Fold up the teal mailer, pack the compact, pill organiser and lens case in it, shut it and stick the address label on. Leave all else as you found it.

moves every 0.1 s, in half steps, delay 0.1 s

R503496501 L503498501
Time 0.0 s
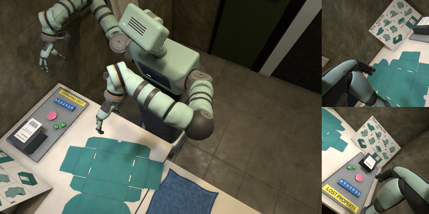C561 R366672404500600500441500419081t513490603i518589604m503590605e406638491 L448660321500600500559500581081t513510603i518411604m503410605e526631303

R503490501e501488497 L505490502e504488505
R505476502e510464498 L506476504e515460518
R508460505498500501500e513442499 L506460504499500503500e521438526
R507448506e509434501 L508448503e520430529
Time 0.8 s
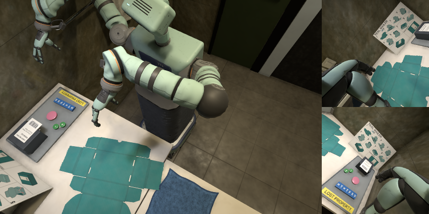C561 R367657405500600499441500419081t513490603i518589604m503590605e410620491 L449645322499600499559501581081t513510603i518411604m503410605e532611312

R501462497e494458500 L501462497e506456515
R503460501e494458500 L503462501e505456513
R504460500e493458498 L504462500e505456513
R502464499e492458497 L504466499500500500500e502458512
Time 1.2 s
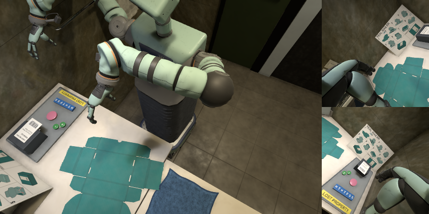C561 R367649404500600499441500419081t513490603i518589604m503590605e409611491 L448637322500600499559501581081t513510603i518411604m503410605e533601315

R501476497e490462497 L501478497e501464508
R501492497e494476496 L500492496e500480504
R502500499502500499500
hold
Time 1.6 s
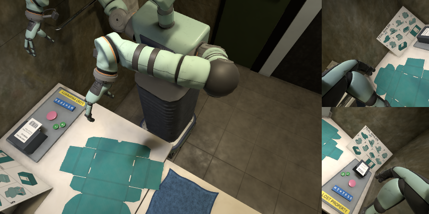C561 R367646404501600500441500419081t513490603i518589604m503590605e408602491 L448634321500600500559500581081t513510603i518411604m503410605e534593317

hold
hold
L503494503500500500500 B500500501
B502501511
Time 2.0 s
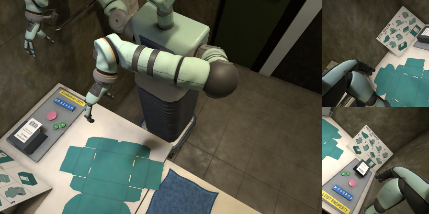C561 R366646403501600500441501419081t513490603i518589604m503590605e408603491 L448634321500600500559500581081t513510603i518411604m503410605e534593317

B506503528
L505498496 B509505543
B510506548
B508505541
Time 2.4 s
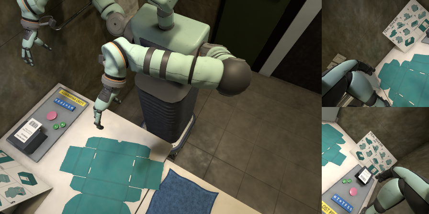C561 R368646387501600500449500414081t513490603i518589604m503590605e402603480 L457634313500600500551500586081t513510603i518411604m503410605e541593317

B505503526
R502492512498500501500
hold
R500496511
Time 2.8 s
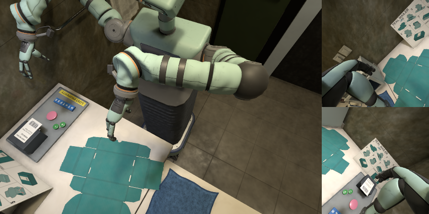C561 R371646375500600500455501411081t513490603i518589604m503590605e398603469 L465634307500600500545500589081t513510603i518411604m503410605e550593317

hold
hold
hold
hold
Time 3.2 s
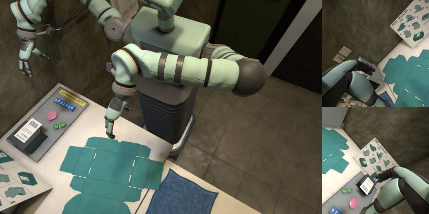C561 R371646376501600500455500411081t513490603i518589604m503590605e397603469 L464634307500600500545500589081t513510603i518411604m503410605e550593317

hold
hold
hold
R502498499
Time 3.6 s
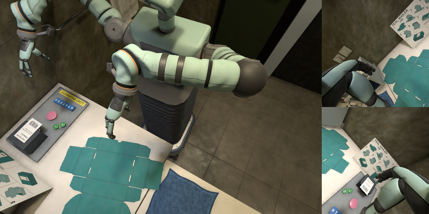C561 R371646376501600500455500411081t513490603i518589604m503590605e398603469 L465634308500600500545500589081t513510603i518411604m503410605e550593317

R495506493499500498500e483514494
R487520482496498495500e463536488
R480536465495496493500e443556474
R481554443495492493500e431570453
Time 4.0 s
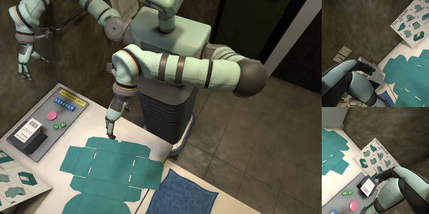C561 R369649373503600498456500410081t513490603i518589604m503590605e394606468 L465634307500600500545500589081t513510603i518411604m503410605e550593317

R492566417498486494500
R512570397504480500500e431570402
R534566387507478508500e446554386
R547550388508476514500e465532381
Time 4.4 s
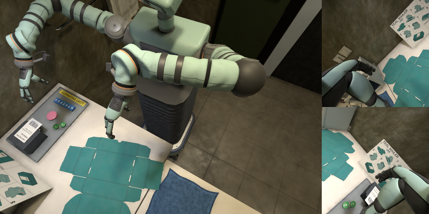C561 R368665354506600500467503406081t513490603i518589604m503590605e378622452 L464634307500600500545500589081t513510603i518411604m503410605e550593317

R550534406506478517500e482516396
R541520433504484516500e494504421
R525508465502492510500
hold
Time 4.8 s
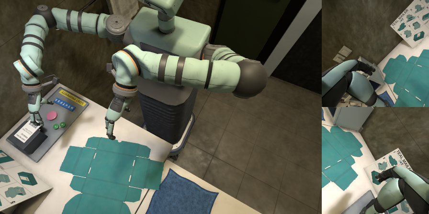C561 R376673335496600506480505402081t513490603i518589604m503590605e373626430 L465634307500600500545500589081t513510603i518411604m503410605e550593317

R503496501
hold
hold
hold
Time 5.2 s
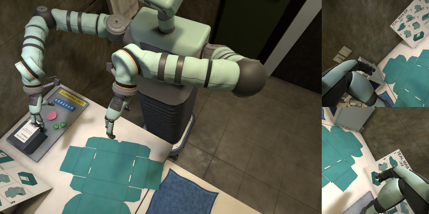C561 R377673335495600506480505402081t513490603i518589604m503590605e373626428 L464634308500600500545500589081t513510603i518411604m503410605e550593317

hold
R505494502
R505492502
hold
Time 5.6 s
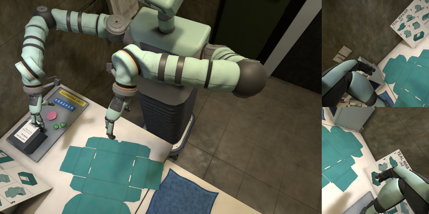C561 R377673334495600506480505402081t513490603i518589604m503590605e373626428 L465634307500600500545500589081t513510603i518411604m503410605e550593317

hold
hold
R504496499501498502500
R504494488500496504500
R503490463495490508500e497518469
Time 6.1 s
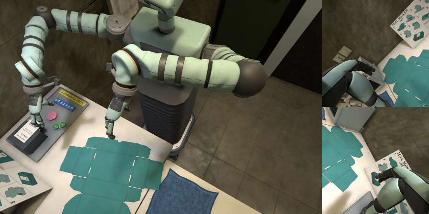C561 R377672334494600506481505402081t513490603i518589604m503590605e373626428 L464634307500600500545500589081t513510603i518411604m503410605e550593317

R503488435493484515500e497534441
R503490411491480521500e503548422
R504494393488478519500e509568407
R508506390487480518500e521584398
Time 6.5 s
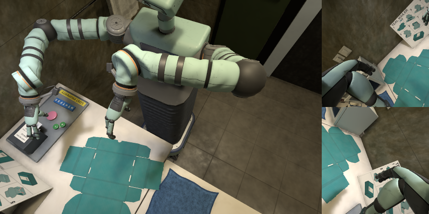C561 R376670317482598499494497400081t513490603i518589604m503590605e373633416 L464634307500600500545500589081t513510603i518411604m503410605e550593317

R507532399490484514500e533602402
R503558413497490508500e549612409
R504590432504494499500e561616419
R509618456511498494500e570612435
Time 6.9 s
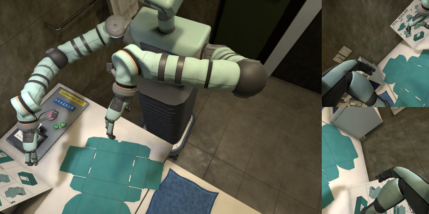C561 R377680296477597493505494400081t513490603i518589604m503590605e381653395 L465634307500600500545500589081t513510603i518411604m503410605e550593317

R516634481516498492500e571600451
R525630499517498489500e566582466
R529610508517498489500e555562477
R523576510512498493500e539538485
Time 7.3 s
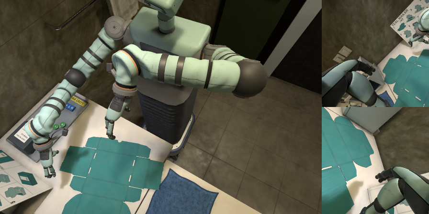C561 R381709292485599505507506400081t513490603i518589604m503590605e395675384 L465634307500600500545500589081t513510603i518411604m503410605e550593318

R514536508506500498500e521518492
hold
R503498503
hold
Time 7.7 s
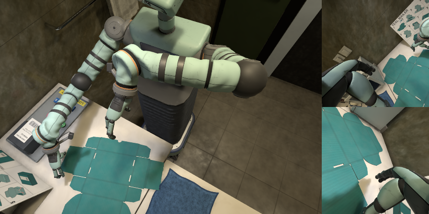C561 R383717293487599509508510401081t513490603i518589604m503590605e400681383 L465634307500600500545500589081t513510603i518411604m503410605e550593317

hold
hold
hold
R499496503
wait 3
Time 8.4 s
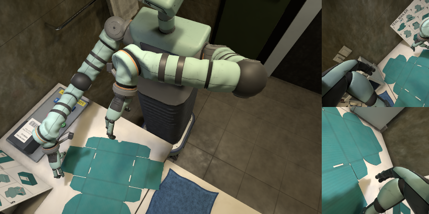C561 R383717293487599509508510401081t513490603i518589604m503590605e400680383 L465634307500600500545500589081t513510603i518411604m503410605e550593317

R503496503 L503498501
L499506496499502498500
L492518490499506496500e487526482
R501496502 L484532485497510497500e482546468
L479548478497514497500e477562462
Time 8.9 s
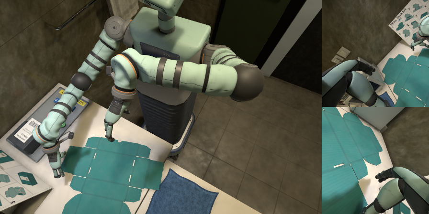C561 R383717294487599509508510401081t513490603i518589604m503590605e400681383 L463637306502600499548500588081t513510603i518411604m503410605e549595316

L479560472496516495500e473580457
L477572468497516497500e474600454
Re503498497 L479582463496514500500e479618457
L486592458497512499500e484634463
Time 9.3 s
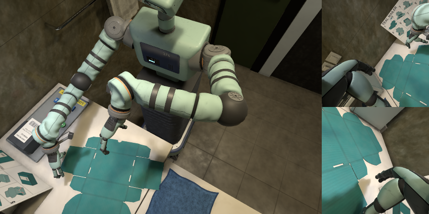C561 R383717293487599509507510401081t513490603i518589604m503590605e400680383 L458652298505600496558500581081t513510603i518411604m503410605e544612307

L494598455498508501500e490648474
L506606453e501654487
L522612451500496500500e511654502
L537616452504490499500e519650516
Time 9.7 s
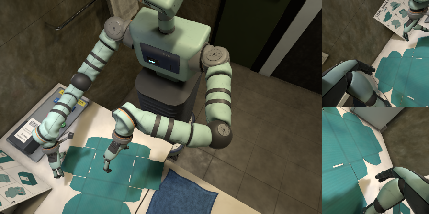C561 R383717293487599509508510401081t513490603i518589604m503590605e400681383 L457675288505600495562501579081t513510603i518411604m503410605e542643301

L551616455505486496500e525642531
L562614461503484492500e526626539
L566606471503482490500e527606543
L565594480503482490500e523588545
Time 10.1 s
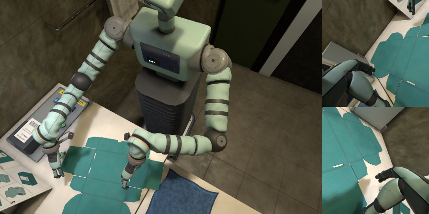C561 R383717293487599509508510401081t513490603i518589604m503590605e400681383 L469701278509600500552495585081t513510603i518411604m503410605e548674307

L558572489503486490500e519566540
L545552496503490492500e513542529
L525528499502494495500e506522515
L509508501
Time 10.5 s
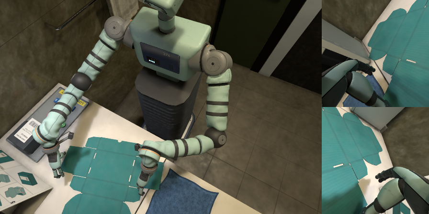C561 R383716293487599509508510401081t513490603i518589604m503590605e400681383 L480716275515599505543489589081t513510603i518411604m503410605e553689315

hold
L501496502
hold
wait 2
L501494502
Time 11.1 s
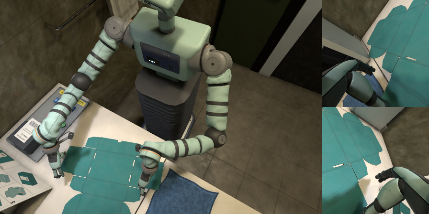C561 R383717293487599509508510401081t513490603i518589604m503590605e400681383 L481717275516599505543489590081t513510603i518411604m503410605e553690316

L501492504
hold
hold
R501536504 L501538504
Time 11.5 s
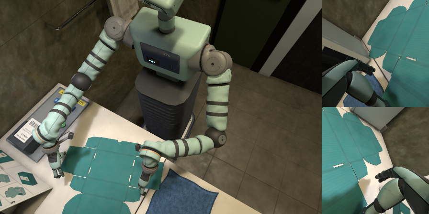C561 R383717293487599509508510401081t513490603i518589604m503590605e400681383 L481717275516599505543489590081t513510603i518411604m503410605e553690316

R500574506500498500500 L501576504498500501500
R500572506 L501574504
R501552504 L501552504
R503528503 L501526504
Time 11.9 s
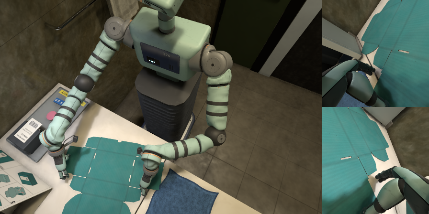C561 R383730294487599509508510401081t513490603i518589604m503590605e402684384 L481731276516599504543490590081t513510603i518411604m503410605e555694319

hold
hold
R501496502 L501498502
R501496502
R507496506 L497498508
